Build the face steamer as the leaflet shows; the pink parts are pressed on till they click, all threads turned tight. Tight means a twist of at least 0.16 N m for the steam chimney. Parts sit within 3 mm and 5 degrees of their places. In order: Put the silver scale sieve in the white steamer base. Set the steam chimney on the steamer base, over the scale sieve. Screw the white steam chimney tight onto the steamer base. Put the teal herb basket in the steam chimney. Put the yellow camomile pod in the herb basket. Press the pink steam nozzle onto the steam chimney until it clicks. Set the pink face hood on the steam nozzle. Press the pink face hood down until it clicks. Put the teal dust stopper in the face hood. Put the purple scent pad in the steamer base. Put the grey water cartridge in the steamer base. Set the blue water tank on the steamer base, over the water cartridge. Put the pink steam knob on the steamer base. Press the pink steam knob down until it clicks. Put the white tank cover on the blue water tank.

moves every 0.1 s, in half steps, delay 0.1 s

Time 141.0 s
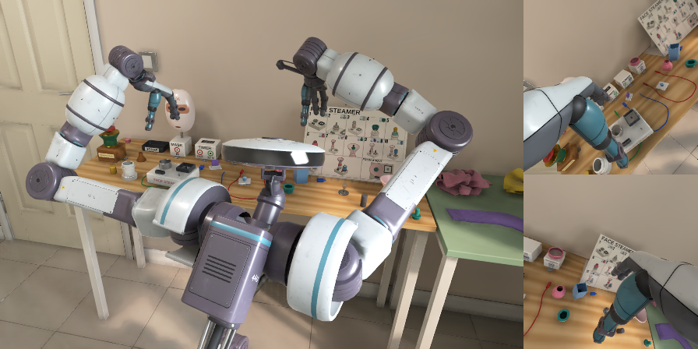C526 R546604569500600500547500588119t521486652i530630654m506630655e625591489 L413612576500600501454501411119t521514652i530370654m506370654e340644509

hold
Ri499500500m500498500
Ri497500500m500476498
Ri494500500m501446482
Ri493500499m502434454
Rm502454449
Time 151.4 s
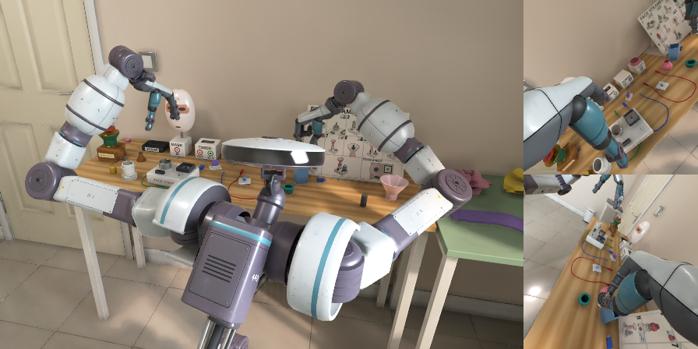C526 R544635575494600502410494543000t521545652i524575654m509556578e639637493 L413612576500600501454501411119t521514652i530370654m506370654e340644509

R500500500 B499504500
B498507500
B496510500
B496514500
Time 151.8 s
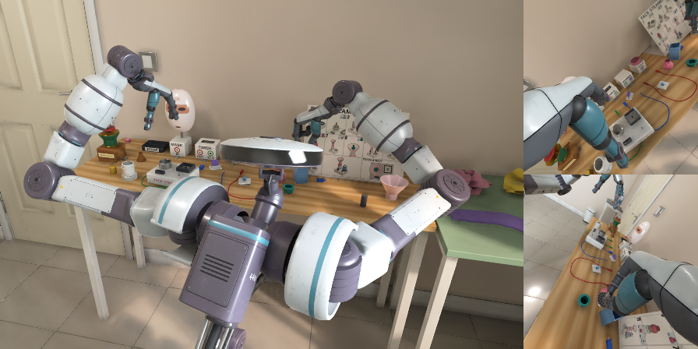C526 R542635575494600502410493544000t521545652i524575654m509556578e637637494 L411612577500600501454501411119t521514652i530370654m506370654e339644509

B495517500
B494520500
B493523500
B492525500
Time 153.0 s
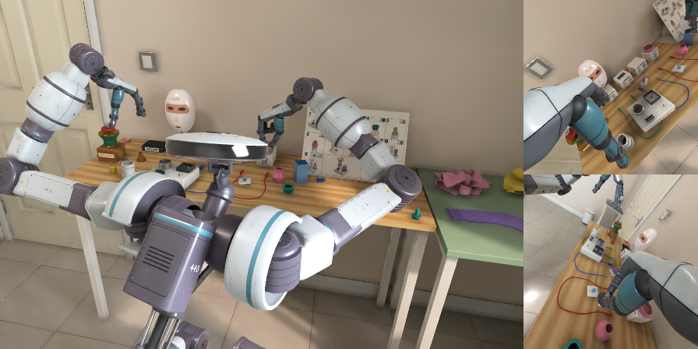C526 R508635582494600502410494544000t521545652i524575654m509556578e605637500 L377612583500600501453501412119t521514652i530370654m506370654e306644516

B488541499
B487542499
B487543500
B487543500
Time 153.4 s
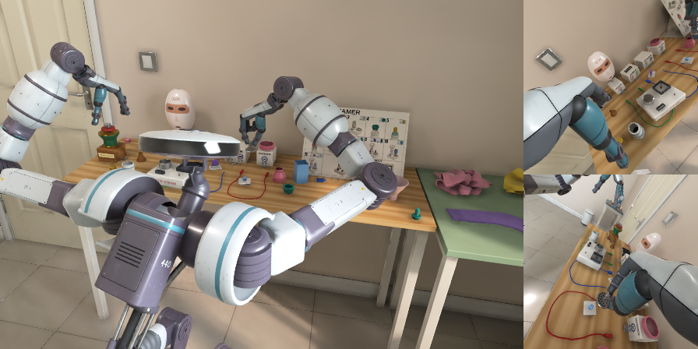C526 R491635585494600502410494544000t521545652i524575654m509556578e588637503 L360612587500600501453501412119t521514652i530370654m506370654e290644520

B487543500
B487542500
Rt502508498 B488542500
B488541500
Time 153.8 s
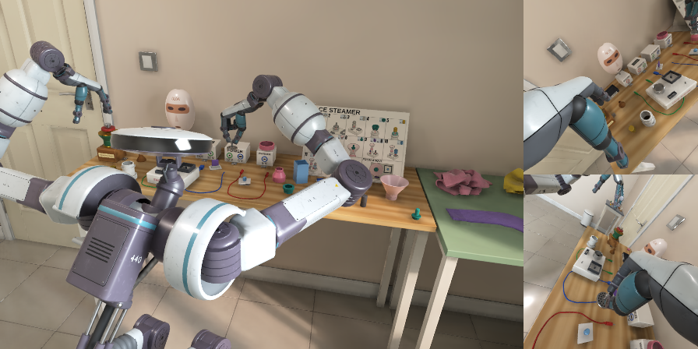C526 R473635588494600502410494544000t521545652i524574654m509556578e570637507 L342612590500600501453501412119t521514652i530370654m506370654e272644523

B488540499
B488539499
B489538500
B489536500
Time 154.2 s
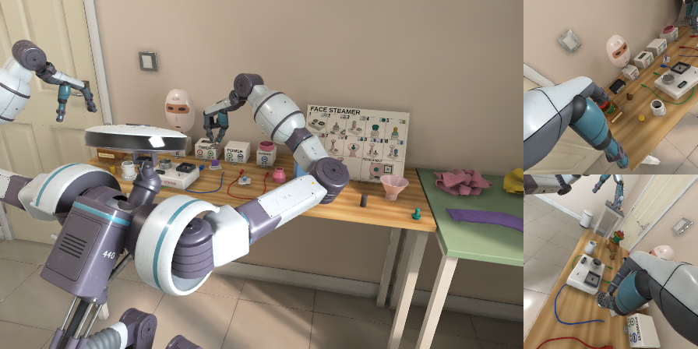C526 R457635592494600502410494544000t522545653i524574654m509556578e553637510 L326612594500600501453501412119t521514652i530370654m506370654e255644527

B490534500
B490532500
B491530500
B492528500
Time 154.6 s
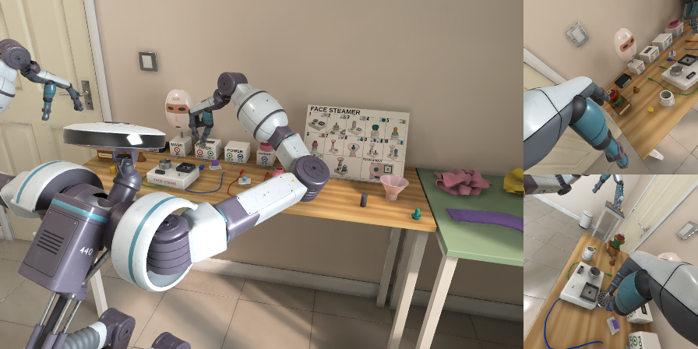C526 R443635595494600502410494544000t522545653i524574654m509556578e539637513 L312612597501600501453501412119t521514652i530370654m506370654e241644530

B493525500
B493522500
B494519499
B495517499
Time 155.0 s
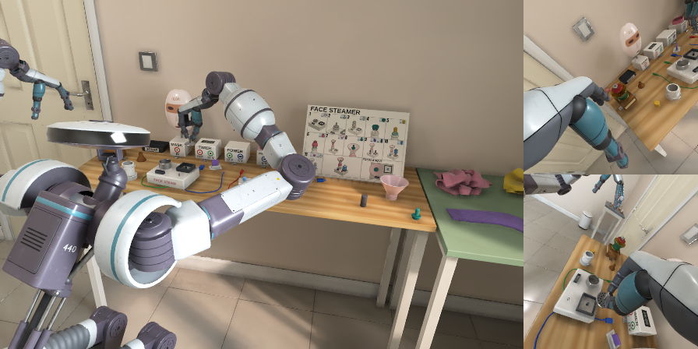C526 R433635597494600502410494544000t522545653i524574654m509556578e528637515 L302613599501600501453501412119t521514652i530370654m506370654e230644532

B496514500
B497511500
B498507500
B499504500
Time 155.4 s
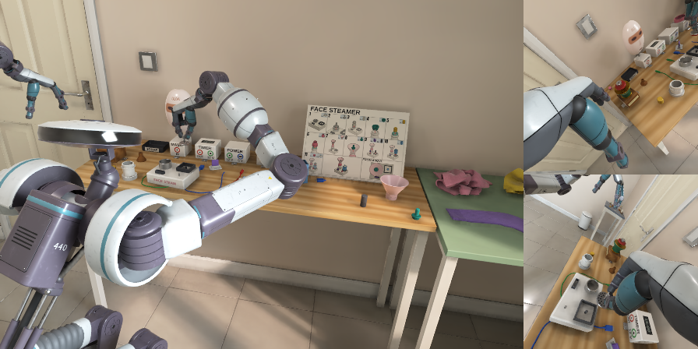C526 R427635598494600502410494544000t522545653i524574654m509556578e522637516 L296613600501600501453501412119t521514652i530370654m506370654e224644533

hold
hold
hold
hold
R488500502500496500500
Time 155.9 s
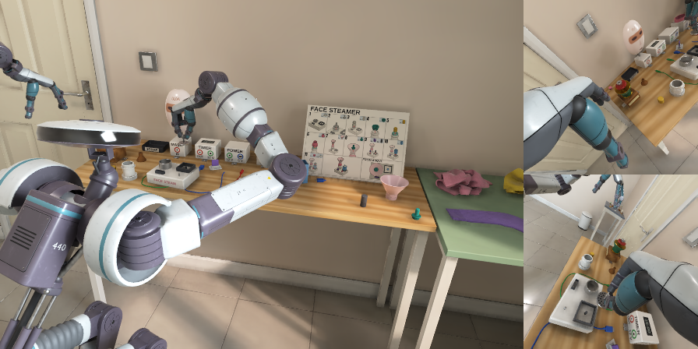C526 R427635598494600502410494544000t522545653i524574654m509556578e521637516 L296612600501600501453501412119t521514652i530370654m506370654e223644533

R472500502500492500500
R448506505500484500500
R430512505500476500500
R422526506500470500500e451512553
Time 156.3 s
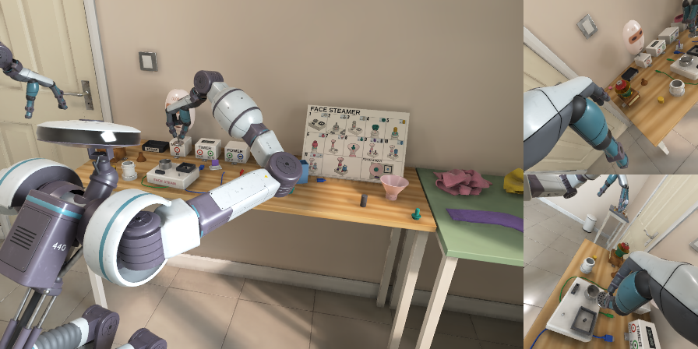C526 R420636598494600502407493537000t522545653i524574654m509556578e518637520 L296612600500600501453501412119t521514652i530370654m506370654e223644533

R428536506500470500500e456518546
R446546505500474500500
R466550503500480500500
R484544502500488500500
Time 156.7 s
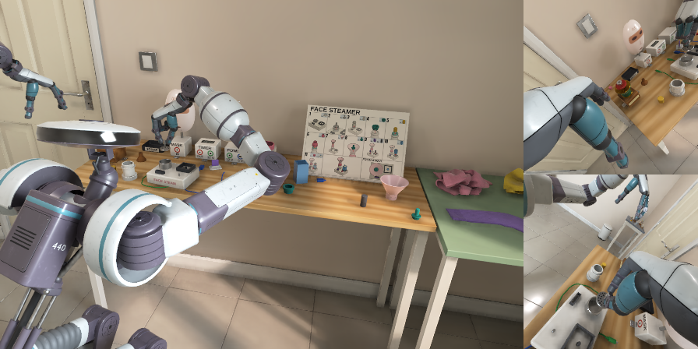C526 R407643599494600501402494518000t522545653i524574654m509556578e509641529 L296613600500600501453501412119t521514652i530370654m506370654e223644534

R496534501500494500500
R500518498
hold
hold
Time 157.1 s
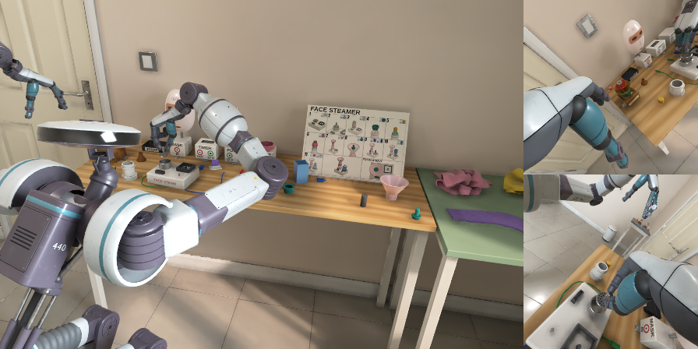C526 R405649599494600500401494514000t522545653i524574654m509556578e508646531 L296612600501600501453501412119t521514652i530370654m506370654e223644534

hold
R500502502
R502506502
R502510502
R502510500
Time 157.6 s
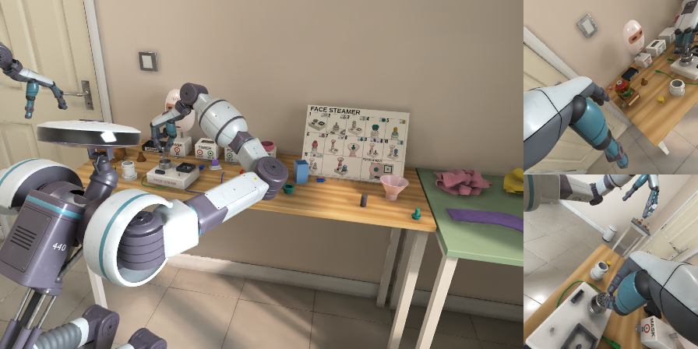C526 R406650599494600500401494514000t522545653i524574654m509556578e508646531 L296612600501600501453501412119t521514652i530370654m506370654e223644534

R500510500498500500500
R500510502
R500512502
R502512502
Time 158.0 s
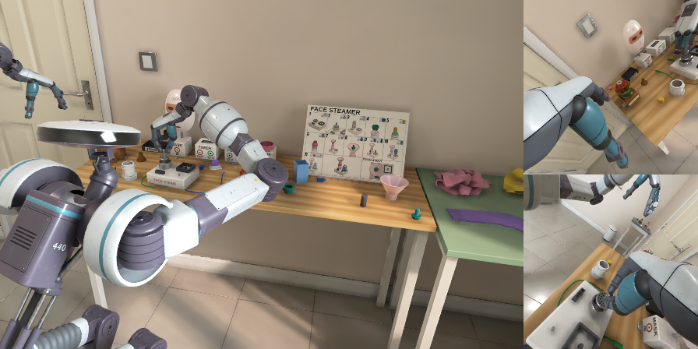C526 R406652600494600499401494514000t522545653i524574654m509556578e508648531 L296612600501600501453501412119t521514652i530370654m506370654e223644534

R502510502498500500500
R502510502e502502498
R500512500e503502496
R500512500e503504496
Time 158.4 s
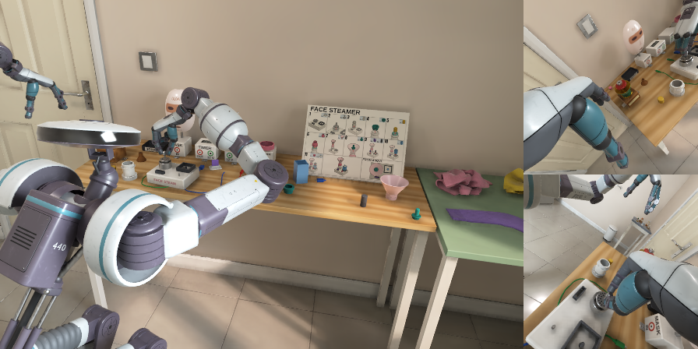C526 R406655600494600498401494514000t522545653i524574654m509556578e508649530 L296612600501600501453501412119t521514652i530370654m506370654e223644534

R500510500e502506498
R500510500e504508497
R500512500e504508497
R500512500e502508498
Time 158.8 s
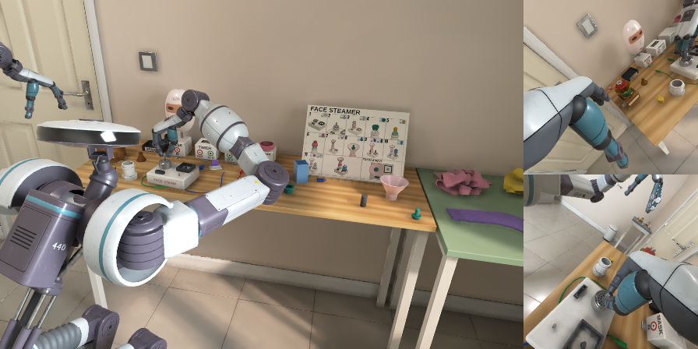C526 R406657600493600499401494514000t522545653i524574654m509556578e509650530 L296613600500600501453501412119t521514652i530370654m506370654e223644533

R500510500e502506498
R498510500e502506498
R498512500
R500512500
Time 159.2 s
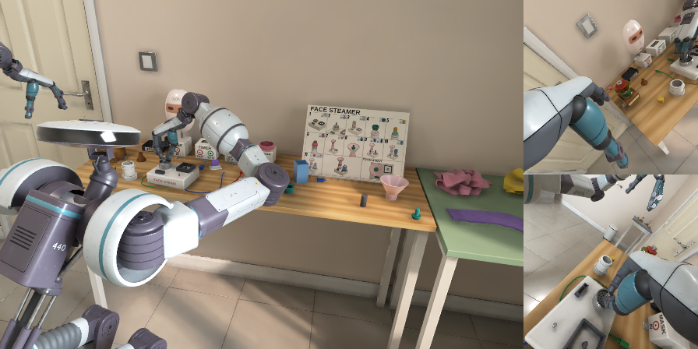C526 R406659600494600499401494514000t522545653i524574654m509556578e509651530 L296612600500600501453501412119t521514652i530370654m506370654e223644533

R500510500
R500510500
R500508500
hold
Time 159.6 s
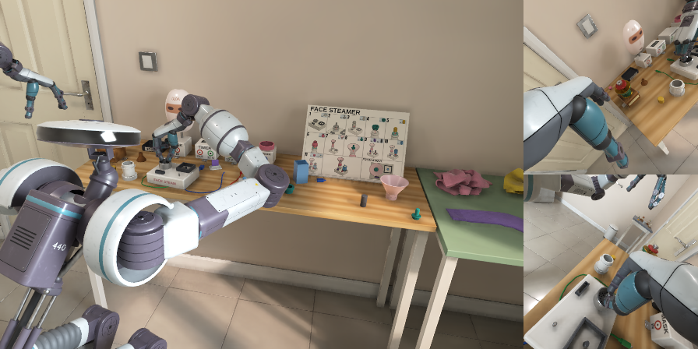C526 R406661600494600499401494514000t522545653i524574654m509556578e509653529 L296612600501600501453501412119t521514652i530370654m506370654e223644533

hold
Rt501506498i501493498
Rt500502499i500498499
Rt500499500i500501500
hold
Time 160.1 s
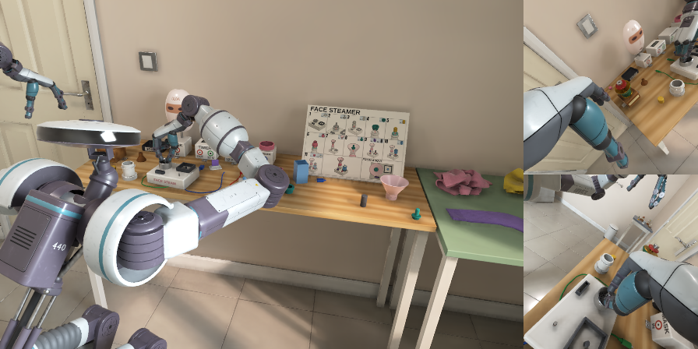C526 R406662600494600499401494514000t522545652i524576654m509556578e509653529 L296612600501600501453501412119t521514652i530370654m506370654e223644533

Rt500499500
R500498500t500498500i500501500
R500490500t500497501
R500478500t500496501
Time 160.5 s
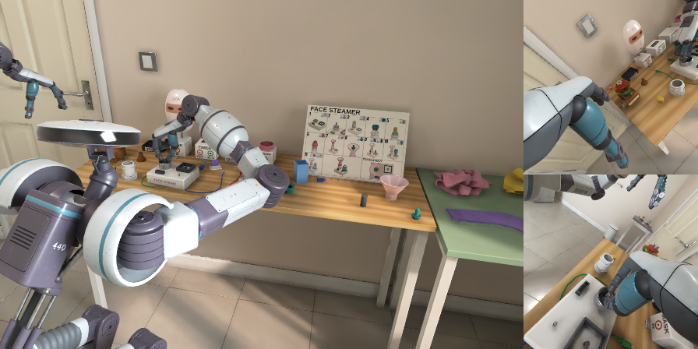C526 R406661600494600499401494514002t522544652i524577654m509556578e509653529 L296612600501600501453501412119t521514652i530370654m506370654e223644533

R498464498m500500501
R492458497t500496500i500501500m500500502
R477460497m500499509
R465470497m500499506e484474514
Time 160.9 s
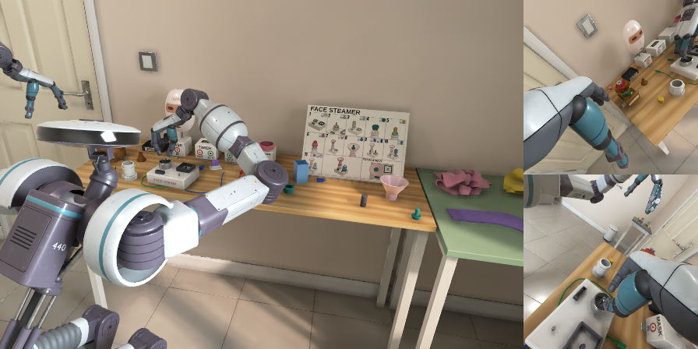C526 R405654599494600498401494514007t522540653i524578654m509556580e508650530 L296612600500600501453501412119t521514652i530370654m506370654e223644533

R465478497m500499509
R473482496t500499500m500500507
R488488498
hold
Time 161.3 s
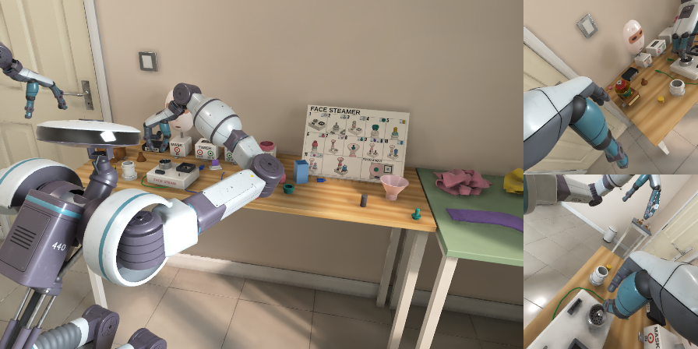C526 R399650599494600499401494514008t521538653i524579654m509554591e505645533 L296612600500600501453501412119t521514652i530370654m506370654e223644533

Rm500500501
R500502500
hold
Rt500498500i500503501m500500501
Rt500488502i500515503m499501512
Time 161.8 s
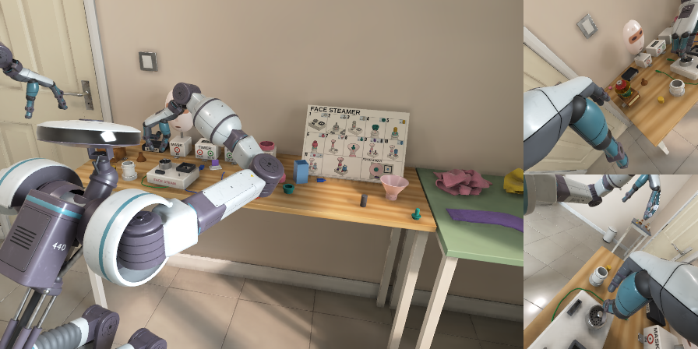C526 R399650599494600499401494514008t521538653i524579654m509554592e505645534 L296612600500600501453501412119t521514652i530370654m506370654e223644533

Rt500470503i503530503m498512538
Rt500461501i507538500m499546556
Rt500462497i508532497m501571545
Ri507520496m502553521
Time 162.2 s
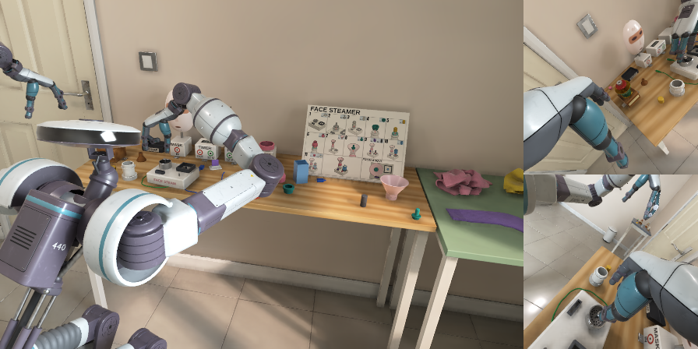C526 R399650599494600499401494514059t521510656i527609658m507569634e505645534 L296612600501600501453501412119t521514652i530370654m506370654e223644533

Rt500489497m502531502
Ri502504499m501513499
hold
Rm500503500
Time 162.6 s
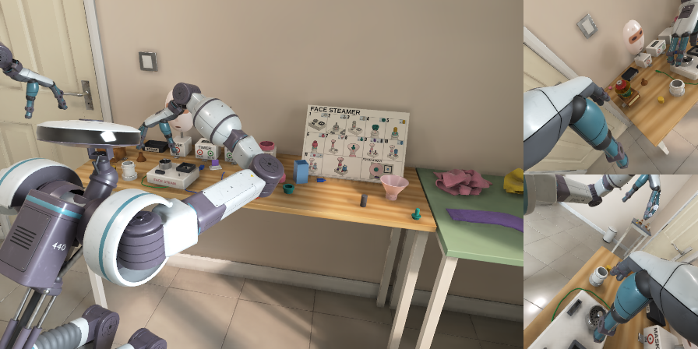C526 R399650599494600499401494514119t521487652i534629654m509627655e505645534 L296612600501600501453501412119t521514652i530370654m506370654e223644533

R494496499t500505501i500496500m500495500
R484492498500504500500t500509501i500493500m500491500
R461486495500510498500t500511501i500492500m500488500
R436482490501518496500t500510500i500493499m500489500
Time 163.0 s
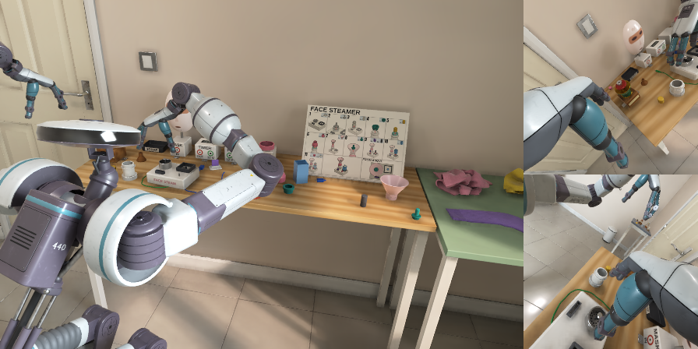C526 R397649599493600499401494515112t521491653i534623656m509625654e504645534 L296612600500600501453501412119t521514652i530370654m506370654e223644533

R414484487501524496500t500510500i500492499m500489500e470452520
R401494487501528496500t500506500i500491500m500490500
R406506488499528496500t500506500i500496500m500495500
R422518490499524496500t500505500i500495500m500497500
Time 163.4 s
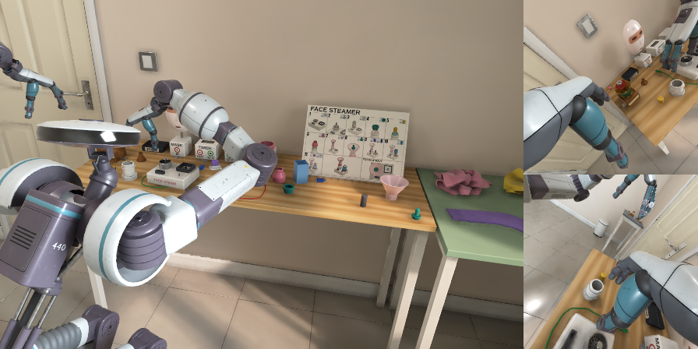C526 R382646597497600499405497530087t521504653i533612655m509611654e498636538 L296612600500600501453501412119t521514652i530370654m506370654e223644533

R443528494502520498500t500503500i500499500
R463536495502516498500t500506500i500497500m500496500
R479538497500510498500t500501500i501500500m500499500e496500503
R490534497500506500500t500504500i500497500m500498500
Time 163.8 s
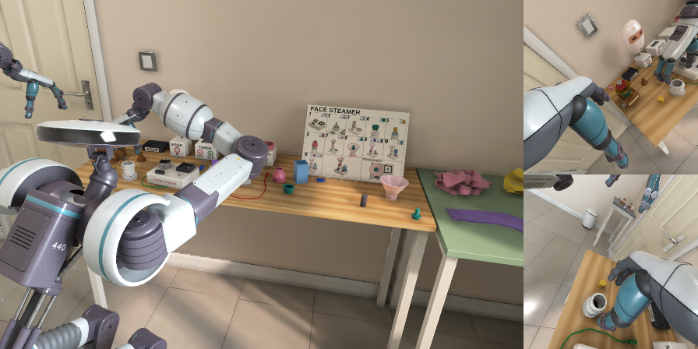C526 R370650595499600500410499543080t521508653i533609655m509608654e492632542 L296612600500600501453501412119t521514652i530370654m506370654e223644533

R498526498t500499500i500499500m500501500
hold
Rt500498500
hold
